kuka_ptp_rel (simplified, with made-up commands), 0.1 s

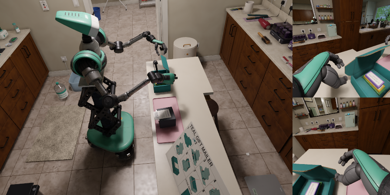R joints 35 42 -9 94 69 -64 35, 595 -246 1080, 14 70 -70, 99 -15 4, 32, tips 15 24 124, 23 70 125, 6 70 126, -10 40 66, -22 39 60. L joints 36 30 -17 100 61 -63 23, 578 114 1067, 7 -63 -78, -96 16 -22, 32, tips 15 -23 124, 23 -70 125, 6 -70 125, -10 -40 66, -22 -39 59. Torso joints 314. Base. Camera 420 -1416 2007, -1 73 -68, 99 -7 -8

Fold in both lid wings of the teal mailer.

R: GRIP(31.4)
L: PTP_REL {A1 0.37, A2 -0.59, A3 0.21, A4 -0.17, A5 -1.58, A6 -0.73, A7 4.01}
L: GRIP(31.9)
